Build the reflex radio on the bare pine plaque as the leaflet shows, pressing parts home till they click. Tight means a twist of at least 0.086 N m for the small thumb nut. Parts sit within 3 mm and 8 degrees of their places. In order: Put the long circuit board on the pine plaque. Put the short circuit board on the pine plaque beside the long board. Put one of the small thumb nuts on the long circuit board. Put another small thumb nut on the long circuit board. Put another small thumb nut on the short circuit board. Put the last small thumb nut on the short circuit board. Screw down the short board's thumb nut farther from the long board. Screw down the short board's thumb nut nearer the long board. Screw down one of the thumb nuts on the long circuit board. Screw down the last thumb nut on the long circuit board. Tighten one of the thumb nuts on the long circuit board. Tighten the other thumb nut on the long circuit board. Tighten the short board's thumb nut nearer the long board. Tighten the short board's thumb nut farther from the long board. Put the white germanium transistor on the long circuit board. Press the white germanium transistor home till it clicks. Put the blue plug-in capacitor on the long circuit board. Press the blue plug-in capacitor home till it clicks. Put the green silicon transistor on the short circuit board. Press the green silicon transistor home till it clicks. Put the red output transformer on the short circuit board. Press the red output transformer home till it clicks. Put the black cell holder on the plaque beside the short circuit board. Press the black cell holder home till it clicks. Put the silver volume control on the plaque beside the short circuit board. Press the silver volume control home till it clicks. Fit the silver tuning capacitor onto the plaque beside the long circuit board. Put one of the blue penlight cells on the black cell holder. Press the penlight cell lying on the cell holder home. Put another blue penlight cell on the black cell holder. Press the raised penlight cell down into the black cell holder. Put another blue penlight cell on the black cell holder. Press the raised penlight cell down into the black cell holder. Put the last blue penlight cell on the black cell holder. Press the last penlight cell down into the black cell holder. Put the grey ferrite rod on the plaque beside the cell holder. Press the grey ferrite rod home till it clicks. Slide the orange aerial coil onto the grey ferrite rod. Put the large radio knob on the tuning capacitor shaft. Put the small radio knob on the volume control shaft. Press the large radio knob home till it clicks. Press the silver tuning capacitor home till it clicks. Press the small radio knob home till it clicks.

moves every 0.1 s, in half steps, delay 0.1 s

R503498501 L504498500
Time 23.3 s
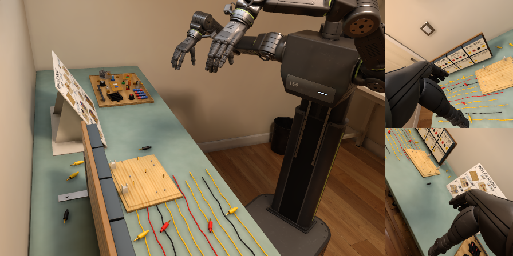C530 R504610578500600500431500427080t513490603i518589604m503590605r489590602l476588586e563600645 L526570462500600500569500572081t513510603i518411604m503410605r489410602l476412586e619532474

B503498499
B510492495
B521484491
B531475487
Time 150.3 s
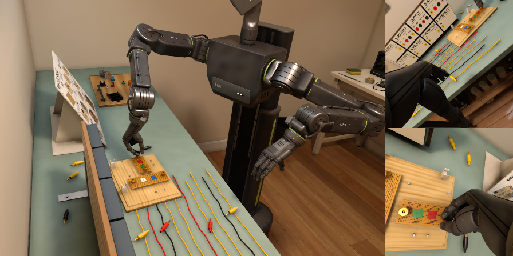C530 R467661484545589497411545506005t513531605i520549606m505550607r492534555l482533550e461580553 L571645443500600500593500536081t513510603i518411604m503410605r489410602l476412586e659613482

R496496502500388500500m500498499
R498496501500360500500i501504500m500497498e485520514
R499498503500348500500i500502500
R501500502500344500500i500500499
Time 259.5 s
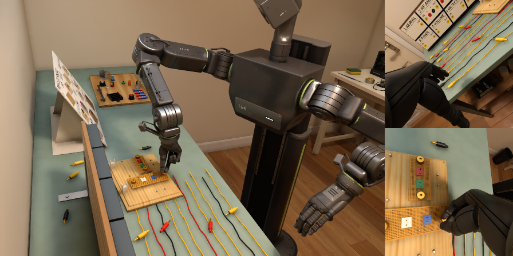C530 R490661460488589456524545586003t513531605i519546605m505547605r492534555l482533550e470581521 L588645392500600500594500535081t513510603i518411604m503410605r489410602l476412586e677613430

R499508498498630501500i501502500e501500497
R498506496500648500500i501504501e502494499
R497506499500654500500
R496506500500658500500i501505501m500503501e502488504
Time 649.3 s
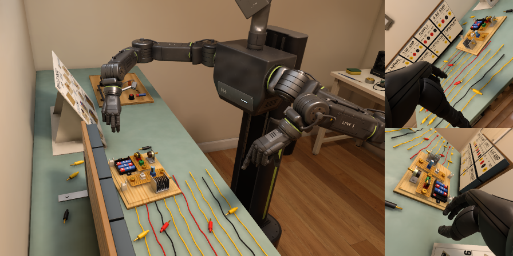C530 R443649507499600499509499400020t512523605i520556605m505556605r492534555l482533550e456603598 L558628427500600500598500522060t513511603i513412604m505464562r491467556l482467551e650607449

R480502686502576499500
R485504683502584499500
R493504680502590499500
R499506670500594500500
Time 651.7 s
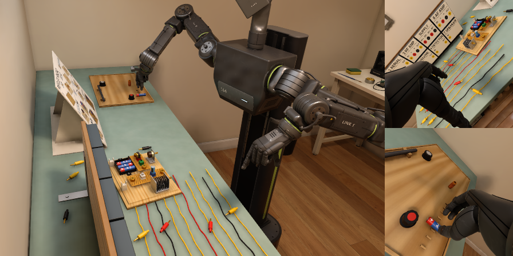C530 R449659628500600500461500592020t512523605i520556605m505556605r492534555l482533550e500573653 L558628427500600500598500522060t513511603i513412604m505464562r491467556l482467551e650607449

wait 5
R502500499
hold
hold
R502502499
R501518497e486504494
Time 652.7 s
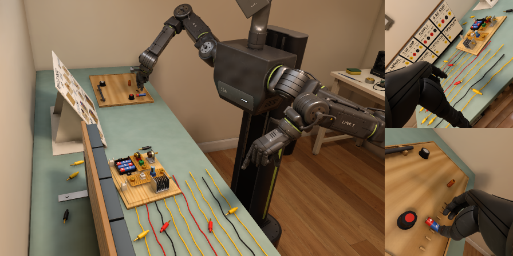C530 R449660629500600500462500593020t512523605i520556605m505556605r492534555l482533550e499573653 L558628427500600500598500522060t513511603i513412604m505464562r491467556l482467551e650607449

R503536496500502500500e472508489
R501546497e465508484
R502546499e465506484
R502532499e476504487
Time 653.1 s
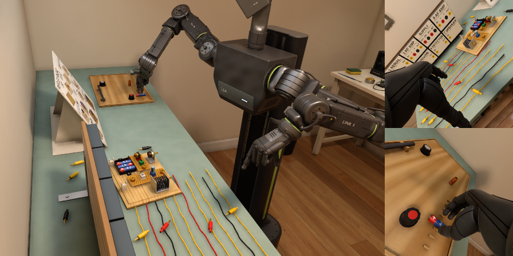C530 R449664628500600500463500593020t512523605i520556605m505556605r492534555l482533550e496574651 L558628427500600500598500522060t513511603i513412604m505464562r491467556l482467551e650607449

hold
hold
hold
hold
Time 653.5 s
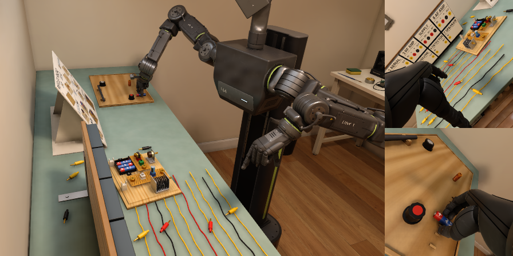C530 R449668628500600500463500593020t512523605i520556605m505556605r492534555l482533550e493575650 L558628427500600500598500522060t513511603i513412604m505464562r491467556l482467551e650607449

hold
Rt500505499i500499500m500498500
Rt500507499i500496500m500496500
Rm500496500
Rt500504500i500496500m500496500
Rt500499500i500496500m500495500
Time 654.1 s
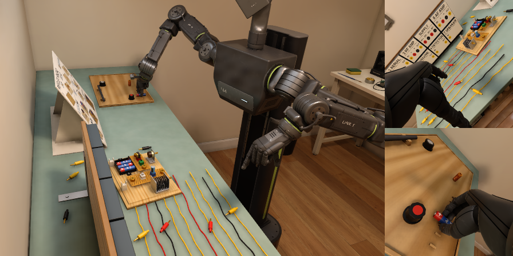C530 R449668628500600500463500593012t512528604i520553605m505553605r492534555l482533550e493574650 L558628427500600500598500522060t513511603i513412604m505464562r491467556l482467551e650607449

Rt501502500i500499500m500499500
Rt501507497i500498499m500497498r500500499l500500499
Rt502513496i499497499m500496498r500500497l500500498
Ri499496498m500495497
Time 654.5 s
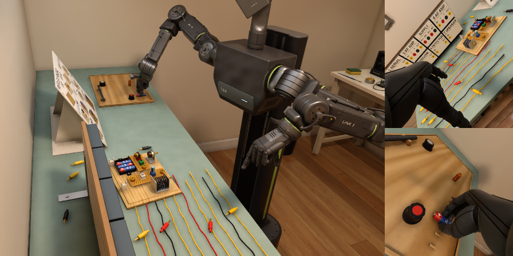C530 R449668628500600500463500593010t513530604i520552605m505553605r492534554l482533549e493574650 L558628427500600500598500522060t513511603i513412604m505464562r491467556l482467551e650607449

R500496500t501510497i499494498m500494497l501500498
R500490500r500500498l501500498e500484496
R501468502r500500498e505460487
R503448501r500500498l500500498e510438479
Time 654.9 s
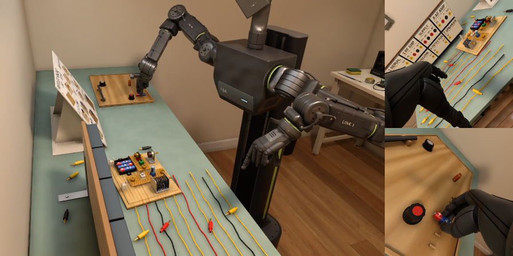C530 R449667628500600500463500593009t513530604i520552605m505552605r492534552l483533547e493574650 L558628427500600500598500522060t513511603i513412604m505464562r491467556l482467551e650607449

R502452499e511444481
R502468499r500500498l500500498e506464486
R500486500
hold
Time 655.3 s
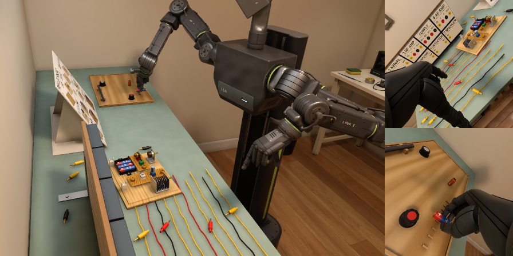C530 R449661628500600500463500593009t513530604i520552605m505552604r492533549l482533545e494566647 L558628427500600500598500522060t513511603i513412604m505464562r491467556l482467551e650607449

Rr500501498l500501499
hold
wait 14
Re502506504
Re509514513
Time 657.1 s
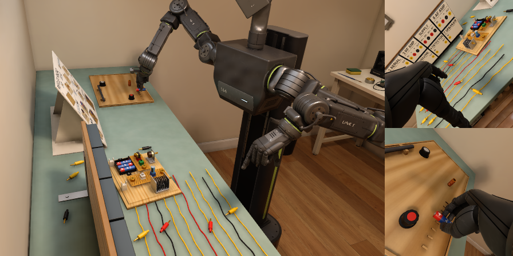C530 R449661628500600500463500593009t513530604i520552605m505552604r492534548l482534544e495566647 L558628427500600500598500522060t513511603i513412604m505464562r491467556l482467551e650607449

Re512524521
R500496491498492501500
R497486472498476501500
R494480447499454498500e510500506
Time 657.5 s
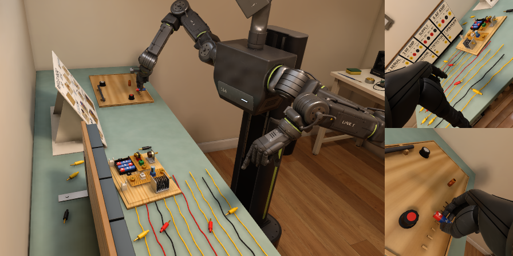C530 R449660627500600500461500592009t513530604i520552605m505552604r492534548l482534544e496568649 L558628427500600500598500522060t513511603i513412604m505464562r491467556l482467551e650606449

R489482423499432498500
R487488406496418497500
R485492396495410498500
R485496393495406498500
